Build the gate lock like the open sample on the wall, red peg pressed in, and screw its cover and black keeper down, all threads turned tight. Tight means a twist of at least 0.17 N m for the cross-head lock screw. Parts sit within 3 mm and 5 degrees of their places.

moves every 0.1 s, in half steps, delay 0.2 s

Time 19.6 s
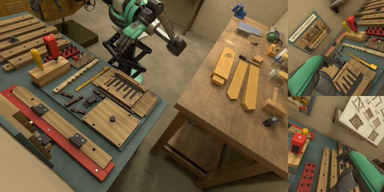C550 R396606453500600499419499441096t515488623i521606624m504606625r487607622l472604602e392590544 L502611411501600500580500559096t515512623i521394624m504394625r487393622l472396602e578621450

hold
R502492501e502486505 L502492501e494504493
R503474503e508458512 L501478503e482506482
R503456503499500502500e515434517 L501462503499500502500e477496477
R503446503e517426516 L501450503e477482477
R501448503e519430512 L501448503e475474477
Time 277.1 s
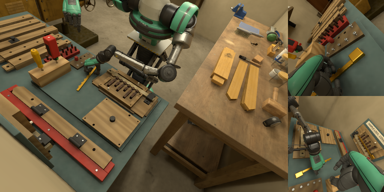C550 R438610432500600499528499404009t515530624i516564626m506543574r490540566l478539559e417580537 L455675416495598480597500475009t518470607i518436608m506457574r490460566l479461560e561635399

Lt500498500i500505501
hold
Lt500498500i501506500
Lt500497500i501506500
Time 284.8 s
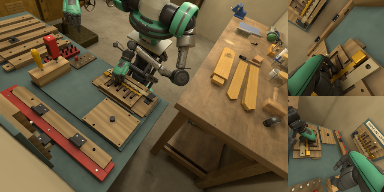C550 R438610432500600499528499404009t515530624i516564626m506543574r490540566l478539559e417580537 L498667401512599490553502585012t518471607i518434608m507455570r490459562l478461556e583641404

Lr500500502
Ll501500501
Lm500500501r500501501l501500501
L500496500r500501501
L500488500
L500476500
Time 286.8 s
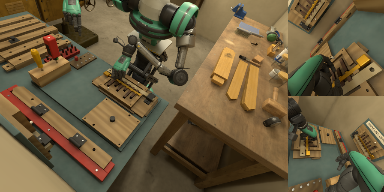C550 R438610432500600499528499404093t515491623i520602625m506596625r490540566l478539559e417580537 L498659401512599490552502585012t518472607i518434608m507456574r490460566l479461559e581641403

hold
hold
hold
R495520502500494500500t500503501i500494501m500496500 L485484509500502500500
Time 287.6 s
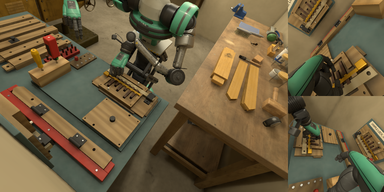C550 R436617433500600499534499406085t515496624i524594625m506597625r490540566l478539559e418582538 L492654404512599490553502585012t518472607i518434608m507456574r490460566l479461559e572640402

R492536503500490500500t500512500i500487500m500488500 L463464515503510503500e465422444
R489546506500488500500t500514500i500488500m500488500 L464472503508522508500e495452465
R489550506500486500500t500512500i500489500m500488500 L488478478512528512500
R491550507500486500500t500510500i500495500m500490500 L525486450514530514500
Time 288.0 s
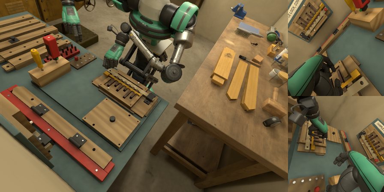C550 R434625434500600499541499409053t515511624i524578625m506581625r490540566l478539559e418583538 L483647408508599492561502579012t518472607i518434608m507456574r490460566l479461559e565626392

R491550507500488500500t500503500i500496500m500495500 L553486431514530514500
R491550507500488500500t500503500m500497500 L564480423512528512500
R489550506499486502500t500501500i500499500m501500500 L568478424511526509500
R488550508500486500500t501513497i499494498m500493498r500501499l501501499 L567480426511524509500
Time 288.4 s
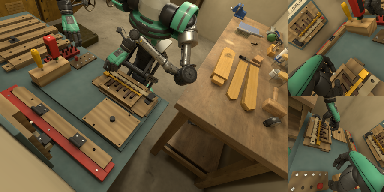C550 R431637435500600499550499414037t515520624i524571625m506572625r490540566l478539559e418585538 L492643395498600501577501564012t518472607i518434608m507456574r490460566l479461559e589622389

R488552508500486500500t500502500i501500500m500499500r500501500l501500500 L567482426511522509500
R489550506500486500500i500502501m500501501 L568484424510522506500
R487550505500488500500r500500501l500500501 L570486425510522506500
R487550505500488500500i500501500 L570486425510520506500
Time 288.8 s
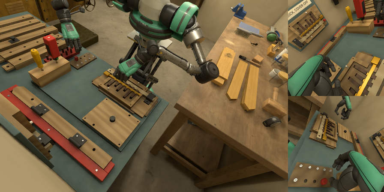C550 R428648437500600499559499420031t515524624i524570625m506569625r490541566l479539559e417587537 L506639379494599509587501549012t518472607i518434608m507456574r490460566l479461559e613612392

R491544507500488500500e496500490 L569486427510520506500
R493534506500490500500 L569486427511520505500
R495518502 L571488428511520505500
L570490430510522502500
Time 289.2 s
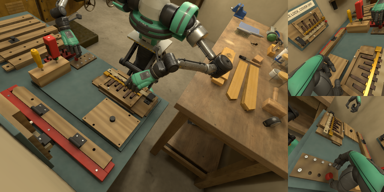C550 R426657438500600499566499425033t515523624i524571625m507571626r490541566l479539560e416588534 L522636363492598518593501535012t518472607i518434608m507456574r490460566l479461559e623604396

L570490430510522502500
L569490429510520502500
L569490429508518501500
L569490429508520501500
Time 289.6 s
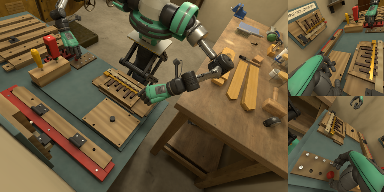C550 R426658438500600499566499425033t515523624i524571625m507571626r490541566l479539560e416588534 L538633348493596527598501521012t518472607i518434608m507456574r490460566l479461559e622604395

L561492437509518499500
L550494447507516499500e454490470
L538496461504512500500
L527496472503508499500
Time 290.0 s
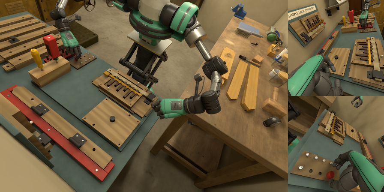C550 R426658438500600499566499425033t515523624i524571625m507571626r490541566l479539560e416588534 L551632334496594535600502508012t518472607i518434608m507456574r490460566l479461559e612605389

L515498485
hold
hold
R499518502
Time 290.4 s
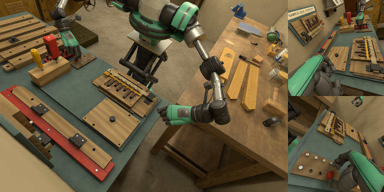C550 R426658438500600499566499425033t515523624i524571625m507571626r490541566l479539560e416588534 L555631330497593537600501505012t518472607i518434608m507456574r490460566l479461559e608603387

R497534501
R498530499499500502500
R500516500
R502506501
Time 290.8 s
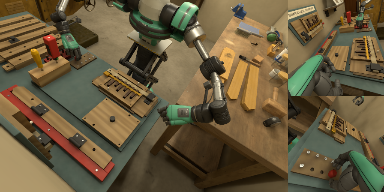C550 R425663438500600499566499425033t515523624i524571625m507571626r490541566l479539560e416589532 L555631330497593536600501505012t518472607i518434608m507456574r490460566l479461559e608603387

hold
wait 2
Rt500506500i500495500m500494500
hold
Rt500505500i500495500m500494500
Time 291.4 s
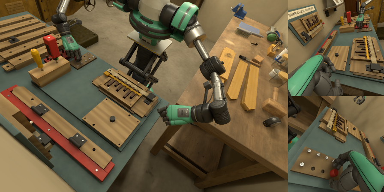C550 R426664438499600499566500425033t515523624i524571625m507570626r490541566l479539560e416589532 L555631330497593536600501505012t518472607i518434608m507456574r490460566l479461559e608603387

Rt500504500i500495500m500494500
Rt500504500i500495500m500494500
Rt500504500i500495500m500494500
Rt500499500i500495500m500499499
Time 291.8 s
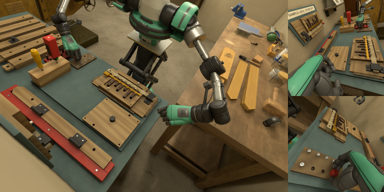C550 R426664438499600499566500425019t515529624i524564625m507562626r490541566l479539560e416589532 L555631330497593536600501505012t518472607i518434608m507456574r490460566l479461559e608603387

Rt500502500i500499500m500497499
Rt501509498i499498499m499495498r500500499l500500499
Rt501516495i499496498m499493497r500500497l500500497
Rt501514496i499495498l501500497
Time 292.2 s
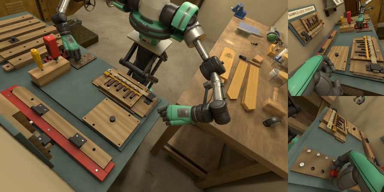C550 R426664438499600499566500425016t515530625i524561626m507560626r490541566l479539560e416589532 L555631330497593536600501505012t518472607i518434608m507456574r490460566l479461559e608603387

Rt501513496i499494498m500492497r500500497
Ri499493498r500500497l501501497
hold
R500494500r500500497l500500498
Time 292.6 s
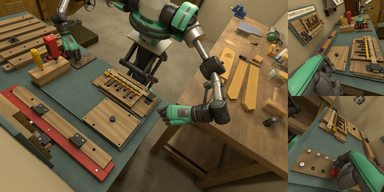C550 R426664438499600499566500425014t515531624i524561625m506560626r490541563l479539557e416589532 L555631330497593536600501505012t518472607i518434608m507456574r490460566l479461559e608603387

R500484500r500500497l500500498
R500472500
R499462502t500513496r500501497l500501498
R500466500
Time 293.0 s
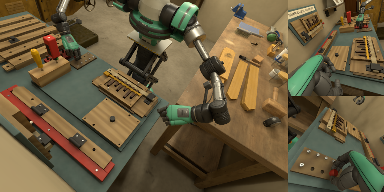C550 R426662438500600499566500425014t515531624i524560625m506560626r490540559l479540553e416588533 L555631330497593536600501505012t518472607i518434608m507456574r490460566l479461559e608603387

hold
R500496500r499501499l500501499
hold
hold
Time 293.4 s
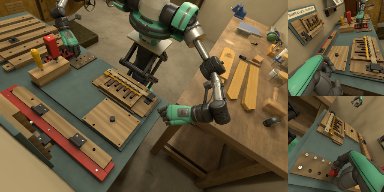C550 R426657438499600499566500425014t515531624i524560625m506560626r490541557l478541552e416588534 L555631330497593536600501505012t518472607i518434608m507456574r490460566l479461559e608603387

R522492494501494498500
R547482485501486498500
R575480475500480500500e490488466
R593484469500476500500
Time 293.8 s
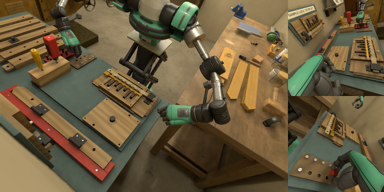C550 R431655436500600499570499429014t515531624i524560625m506560626r490542556l478542551e416588532 L555631330497593536600501505012t518472607i518434608m507456574r490460566l479461559e608603387

R602490469500472500500
R604496468500472500500r500501499
R603498467500472500500
R602498469498472499500e498494421
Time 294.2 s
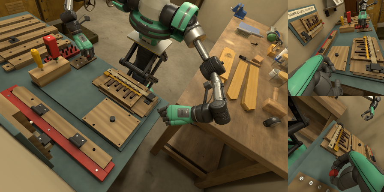C550 R452653429500600500583500444014t515531624i524560625m506560626r490542556l478542551e413586520 L555631330497593536600501505012t518472607i518434608m507456574r490460566l479461559e608603387

R599496470498472499500e504494417
R592496471499474502500t501514496e508496419
R574502479499480502500t501516496i498493498m499491497e509498430
R554508485497486501500t501517495i498492498m499491496e509500452
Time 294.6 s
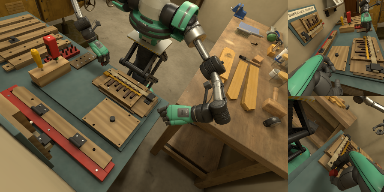C550 R476652422499600499593501464014t515531624i524560625m506560626r490543556l478542551e414585501 L555631330497593536600501505012t518472607i518434608m507456574r490460566l479461559e608603387

R527512492t501516495i499493497
R508512497t501513496i499494498m500493497
R499510502500500500500
hold
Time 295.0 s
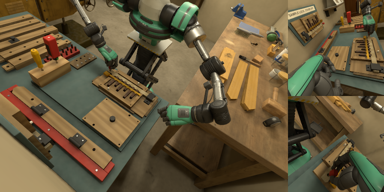C550 R481655420498600499595501469014t515531625i524560625m506559626r490543556l478542551e416585494 L555631330497593536600501505012t518472607i518434608m507456574r490460566l479461559e608603387

hold
R500504500
R500508500
R500510500
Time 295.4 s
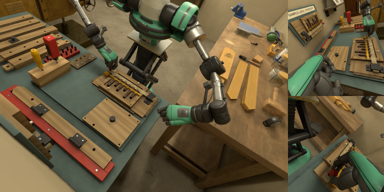C550 R481656420498600499595501469014t515531625i524560625m506560626r490543556l478542551e416586494 L555631330497593536600501505012t518472607i518434608m507456574r490460566l479461559e608603387

R500508500
R502508501
R502510501
R499510502t500514496i499493498m500492497
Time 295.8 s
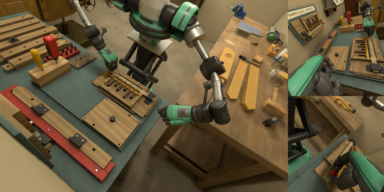C550 R481658420498600499595501469014t515531624i524560625m506560626r490543556l478542551e416587493 L555631330497593536600501505012t518472607i518434608m507456574r490460566l479461559e608603387

R499508502t500516495m500492496
Rt500517494i499492497m500491496
Rt501518494
Ri498492497
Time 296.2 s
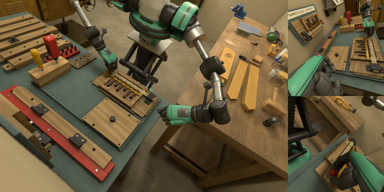C550 R481659420498600498595501469014t515531624i524560625m507560626r490543556l478542551e416587493 L555631330497593536600501505012t518472607i518434608m507456574r490460566l479461559e608603387

hold
R499504502t501521493i498490497m499489495
R499506502t503531487i498485494m499484492
R500510500t503533486i497484494m499483492
R499512502t503533485m498483491
R500514504
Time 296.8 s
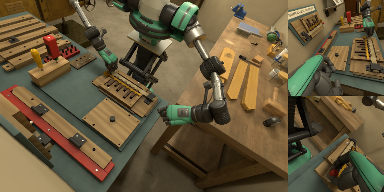C550 R481659420498600498595501468013t515532624i524559625m508560626r490543556l478542551e416588493 L555631330497593536600501505012t518472607i518434608m507456574r490460566l479461559e608603387

R500516504
R499518502
R500520500
R500518500
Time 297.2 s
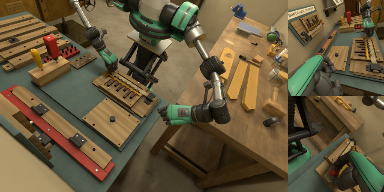C550 R481660420498600498595501468012t513532624i523559625m505559625r490543556l478542551e416588493 L555631331497593536600501505012t518472607i518434608m507456574r490460566l479461559e608603387

hold
hold
R498508499
R498502499
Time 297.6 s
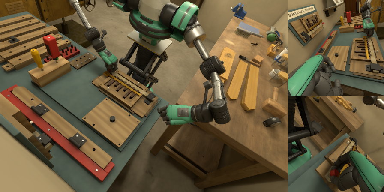C550 R481661420498600498595501469012t514532624i523559625m505559625r490543556l478542551e416588493 L555631331497593536600501505012t518472607i518434608m507456574r490460566l479461559e608603387

R500500500t506533486m500483492
R500500500
hold
hold
hold
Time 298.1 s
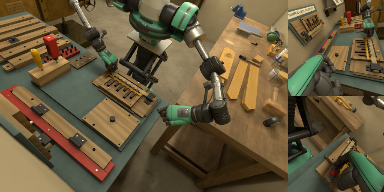C550 R481660420498600498595501469013t515532624i523560625m507560626r490543556l478542551e416588493 L555631330497593536600501505012t518472607i518434608m507456574r490460566l479461559e608603387

R499500502t503526490i498488495m498487494
Rt501509498i499496499m499495499
Rt500499500i500501500m501500500
Rt500499500i500501500m501501500
Rt501499500i500502500m501502500
Rt500498500i500502500m500502500
Rt500495500i500505500m500507499r500499501l500499501
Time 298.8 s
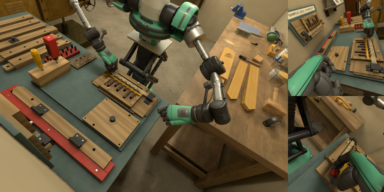C550 R481660420498600499595501469018t515529624i523562625m508562626r490543556l478542551e416588493 L555631330497593536600501505012t518472607i518434608m507456574r490460566l479461559e608603387

Rt500490500i500510500m499512499r500497503l500500503
Rt500492500i500509500r500498506l500499503
Rm499505500r500499504l501498506
Rt500499500r500500503
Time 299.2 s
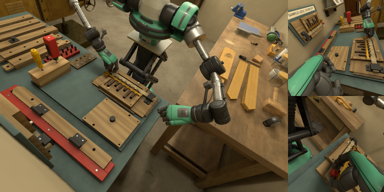C550 R481660420498600499595501469038t514520624i523572626m507574626r490540560l478541554e416588493 L555631330497593536600501505012t518472607i518434608m507456574r490460566l479461559e608603387

Rr500500502l500500503
Rm500499500r500500502l500500502
Rr500500502
Rr500500502
Rr500500502
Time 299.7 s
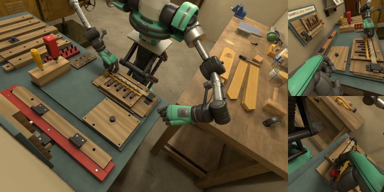C550 R481660420498600499595501469038t514520624i523573626m507573626r490540565l478539559e416588493 L555631330497593536600501505012t518472607i518434608m507456574r490460566l479461559e608603387

Rr500500502
hold
R500498500
R500484500
R502472496e501484498
R503468482500506500500e502480490
R505472461500512500500e505486478
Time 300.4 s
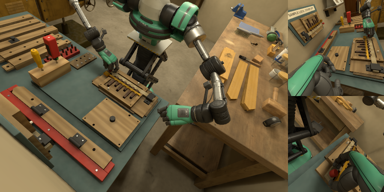C550 R481658420498600499595501469038t514520624i523573626m507573626r490540566l478539559e416587493 L555631330497593536600501505012t518472607i518434608m507456574r490460566l479461559e608603387

R508484438501516498500e513494458
R511496420498520499500e521496444
R515504411500524500500e529498434
R518504406500526500500e535500430
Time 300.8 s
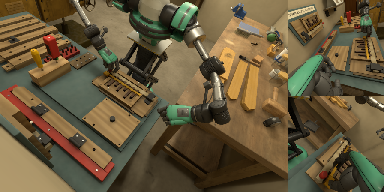C550 R482653410499600499592501460038t514520624i523573626m507573626r490540566l478539559e419585485 L555631330497593536600501505012t518472607i518434608m507456574r490460566l479461559e608603387

R516504403498528499500e540500430
R516506403498528499500e543498433
R516504405498526499500
R518502404498526499500
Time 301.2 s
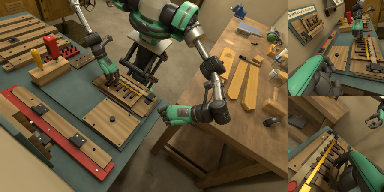C550 R486654389499600500582500443038t514520624i523573626m507573626r490540566l478539559e427584470 L555631330497593536600501505012t518472607i518434608m507456574r490460566l479461559e608603387

R518500404500528500500
R518500406499528502500
R518502406497526501500
R516502409497526501500
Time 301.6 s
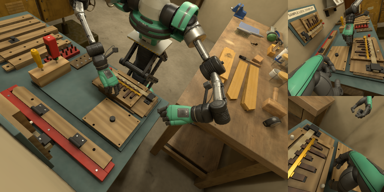C550 R490654368500600500569500427038t514520624i523573626m507573626r490540566l478539559e440586456 L555631330497593536600501505012t518472607i518434608m507456574r490460566l479461559e608603387

R515504417497524501500
R514502426497520501500
R511504437498516499500e576534469
R508506449498514499500e575534477
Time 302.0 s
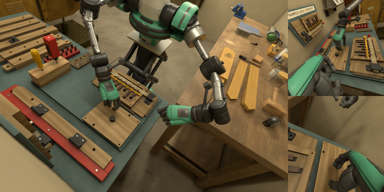C550 R493655349500600500555500416038t514520624i523573626m507573626r490540566l478539559e457591446 L555631330497593536600501505012t518472607i518434608m507456574r490460566l479461559e608603387

R506508459497512501500e572526482
R504504469497510501500e571516486
R502506486e544510492
Re514504497
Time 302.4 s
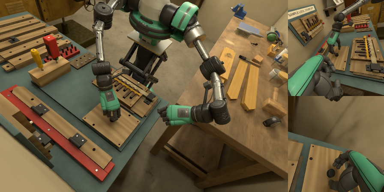C550 R495656338501600499546499411038t514520624i523573626m507573626r490540566l478539559e473597441 L555631330497593536600501505012t518472607i518434608m507456574r490460566l479461559e608603387

hold
hold
R500512500
R500524500
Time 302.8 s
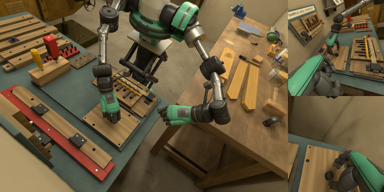C550 R495657337501600499545499411038t514520624i523573626m507573626r490540566l478539559e475597441 L555631330497593536600501505012t518472607i518434608m507456574r490460566l479461559e608603387

R500530500
R499526502
R499518502
R499510502
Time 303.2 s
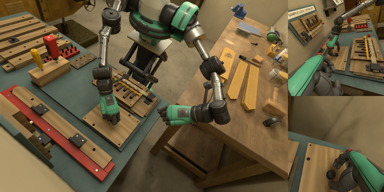C550 R495662337501600499545499411038t514520624i523573626m507573626r490540566l478539559e480600441 L555631330497593536600501505012t518472607i518434608m507456574r490460566l479461559e608603387

hold
R500500500
hold
hold
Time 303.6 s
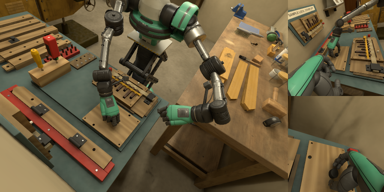C550 R495664338501600499545499411038t514520624i523573626m507573626r490540566l478539559e482600441 L555631330497593536600501505012t518472607i518434608m507456574r490460566l479461559e608603387

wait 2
Rt501505500i500495500m500494500
hold
Rt500505500i500495500m500494500
Rt500504500i500494500m500494500
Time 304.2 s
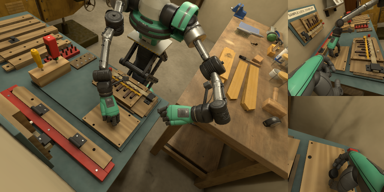C550 R495664338501600499545499411030t515524624i523569626m507569626r490540566l478539559e482600441 L555631330497593536600501505012t518472607i518434608m507456574r490460566l479461559e608603387

Rt500504500i500495500m500494500
Rt500505500i500494500m500497500
Rt500501500i500499500m500498499
Rt501511497i499495498m499494497r500500499l501500499
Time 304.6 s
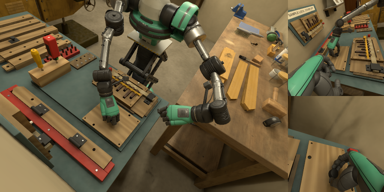C550 R495664338501600499545499411023t515526625i524564626m507564626r490540566l478539559e482600441 L555631330497593536600501505012t518472607i518434608m507456574r490460566l479461559e608603387

Rt502522493i498490496m499489495r500500497l501500497
Rt503529489i498486495m499486494
Rr500500497l501500497
Rt502520493i499489497m500489496r500500497
Rt502519494i498490497m500490496l501501498
Rr500500497l500500498
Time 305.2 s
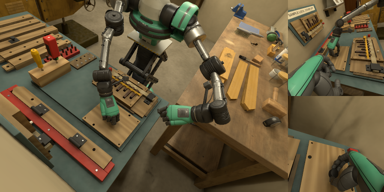C550 R495664338501600499545499411019t515529624i524563625m506563625r490540562l479539555e482600441 L555631330497593536600501505012t518472607i518434608m507456574r490460566l479461559e608603387

Rt501520494i498490497l500500498
Rr500501497l500500498
R500494500
R500486500
R501474498t502521493i499489496m500489496r500501499l500501499e479490498
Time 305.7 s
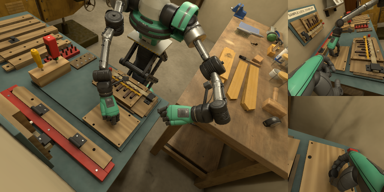C550 R495664337501600499545499411020t515528624i524563625m506563625r490540558l479540553e482600441 L555631330497593536600501505012t518472607i518434608m507456574r490460566l479461559e608603387

R500464500t502524492i498488496m500488495r500501499e462488497
R497458501t502527490i498486495m500487494l500501499e461486501
R497458501500500500500t503528489m499486494r499501499l500501499e471484501
R500468500e483486499
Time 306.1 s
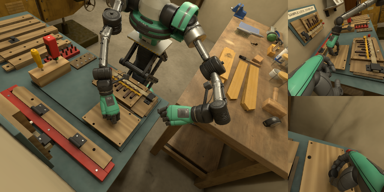C550 R495658337501600499545499411019t515528624i524562625m506563625r490541557l479541552e476598441 L555631330497593536600501505012t518472607i518434608m507456574r490460566l479461559e608603387

R502484501r500501499e494492500
hold
hold
hold
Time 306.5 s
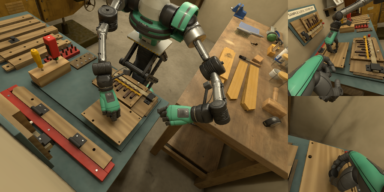C550 R495653337501600499545499411018t515529624i525562625m505563626r490542556l478542551e474596441 L555631330497593536600501505012t518472607i518434608m507456574r490460566l479461559e608603387

hold
R504490512
R508482527
R509476545
